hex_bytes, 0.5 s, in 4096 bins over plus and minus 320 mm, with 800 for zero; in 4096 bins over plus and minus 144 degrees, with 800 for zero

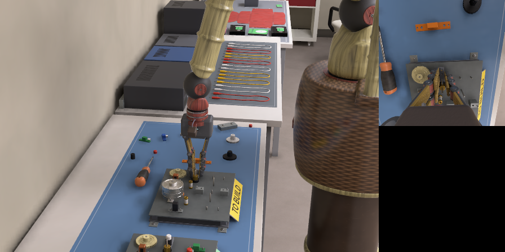R 23 802 1475, 0 100 0, 99 0 -15, 14. Base. Camera 847, 0 41 91, 100 0 0

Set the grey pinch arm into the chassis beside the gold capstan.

8027F78048008027FFC88800800800
